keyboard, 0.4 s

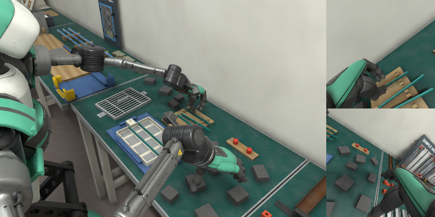R 121 528 426, 0 100 0, 91 0 41, 96, tips 15 -12 123, 21 106 124, 4 106 125, -13 107 122, -28 104 102. L 129 618 864, 6 100 3, -79 7 -61, 15, tips 15 -32 124, 23 -62 125, 6 -62 125, -10 -40 66, -21 -39 59. Base. Camera 670, -1 58 82, 100 2 0

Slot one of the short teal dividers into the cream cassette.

L> f5 s1
